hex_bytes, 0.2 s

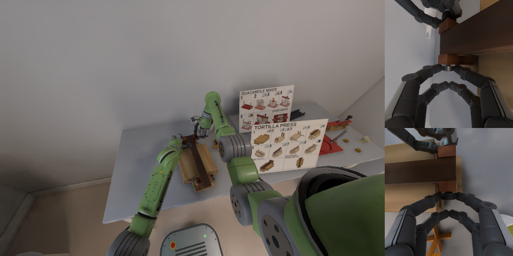R 44 636 514, -26 94 -20, -29 12 95, 23, tips 19 -20 146, 18 19 146, -18 6 142, -18 -6 142. L -80 636 473, 8 59 80, 19 78 -60, 19, tips 18 16 146, 18 -20 147, -18 -7 143, -18 7 143. Base. Camera 730, 0 74 68, 100 0 0

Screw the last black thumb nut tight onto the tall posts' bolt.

7FE8018066B4803795CF18007EB80480082080480081E8068007E28067FB8058056A47FE791D3E7FE81B8028007EF8028007DC80380081D803800800800
